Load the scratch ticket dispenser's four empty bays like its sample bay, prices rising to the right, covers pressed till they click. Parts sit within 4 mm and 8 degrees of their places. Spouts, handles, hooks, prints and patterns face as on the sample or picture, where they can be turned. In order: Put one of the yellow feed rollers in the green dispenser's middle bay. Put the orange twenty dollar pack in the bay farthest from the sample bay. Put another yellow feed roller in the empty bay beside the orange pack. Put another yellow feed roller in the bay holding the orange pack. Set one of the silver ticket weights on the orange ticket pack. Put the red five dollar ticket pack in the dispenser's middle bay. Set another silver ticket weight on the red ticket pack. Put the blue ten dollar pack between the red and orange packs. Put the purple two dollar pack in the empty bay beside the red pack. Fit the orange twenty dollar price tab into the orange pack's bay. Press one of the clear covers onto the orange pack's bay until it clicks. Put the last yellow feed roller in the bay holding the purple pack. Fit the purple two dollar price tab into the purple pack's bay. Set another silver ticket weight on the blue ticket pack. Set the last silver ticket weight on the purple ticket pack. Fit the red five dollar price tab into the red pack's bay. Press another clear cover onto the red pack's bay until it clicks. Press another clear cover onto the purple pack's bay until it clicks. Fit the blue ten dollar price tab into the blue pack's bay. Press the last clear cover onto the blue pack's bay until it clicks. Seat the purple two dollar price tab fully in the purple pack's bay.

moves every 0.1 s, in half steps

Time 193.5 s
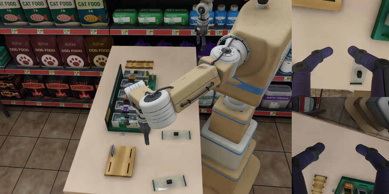C546 R563717558501600499516499401054t500464646i500535646e597624591 L486738411504600503494498600025t500521646i500479647e503638368

L541514367499492488500
L540514363497492488500
L541512367497492490500
L539512378498494492500
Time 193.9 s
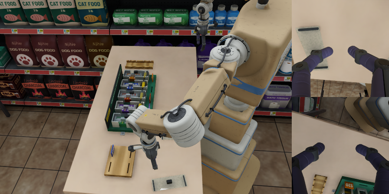C546 R563716558500600500516499401054t500464646i500535646e597624592 L495741383513599503488499599025t500521646i500479647e520639355

L531508406500496494500
L520504437e525500489
L510500467e512506493
L505498488498500500500
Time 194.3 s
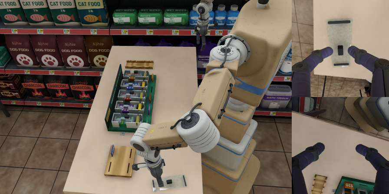C546 R563717558500600500516499401054t500464646i500535646e597624592 L499743368515599504486499599025t500521646i500479647e527639351

L502498500
hold
L506498502
L526506507
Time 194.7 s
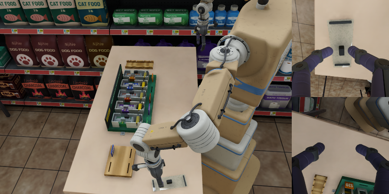C546 R563717558500600500516499401054t500464646i500535646e597624592 L499743368515599503486499599025t500521646i500479647e527639351

L545516511
L547530511498498500500
L537540508e484498507
L522542503e463496516
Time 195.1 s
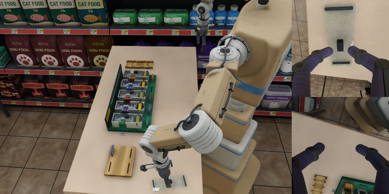C546 R563716558500600500516500401054t500464646i500535646e597624592 L507749370515599502485500599025t500521646i500479647e527639351

L510534501e461496518
L502518500
hold
hold
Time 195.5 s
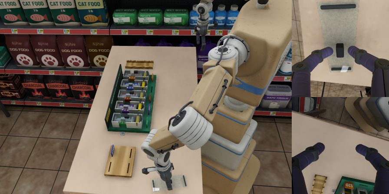C546 R563717558501600500516499401054t500464646i500535646e597624591 L508754370516599502485500599025t500521646i500479646e522638353

hold
hold
L502496504
hold
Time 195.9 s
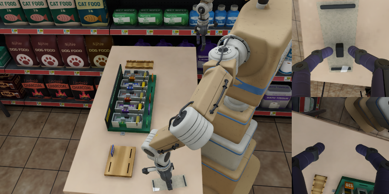C546 R563717558501600500516499401054t500464646i500535646e597624591 L508754370516599502485500599025t500521646i500479647e522638353

hold
hold
Lt500496500i500505500
hold
Lt500496500i500505500
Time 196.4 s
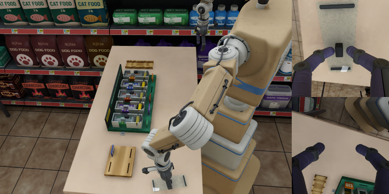C546 R563717558501600500516499401054t500464646i500535646e597624591 L508754370516599502485500599018t500518646i500483647e522638353

Lt500496500i500505500
Lt500496500i500505500
Lt500496500i500505500
Lt500496501i500505500
Lt500496498i500507497
